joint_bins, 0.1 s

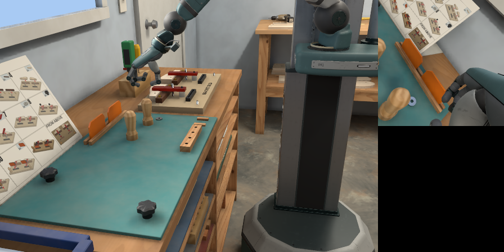R joints 70 43 92 8 0, 277 -603 920, 2 1 -100, 33 -94 0, 20, tips 17 22 106, 17 71 108, 6 43 74. Torso joints 638. Base. Camera 1413 -165 1284, -89 -23 -39, -23 97 -3

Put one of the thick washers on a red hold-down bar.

128 128 129 128 128 52 128 128 128 128 128 128 128 128 128 128 128 128 128
